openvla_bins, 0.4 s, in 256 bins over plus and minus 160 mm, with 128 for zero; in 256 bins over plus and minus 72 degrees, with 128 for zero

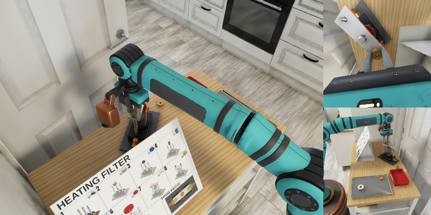R -98 15 926, 0 66 75, 77 48 -42, 27. Camera 893, 0 -66 -75

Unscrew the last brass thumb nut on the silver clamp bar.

128 128 128 128 77 71 0
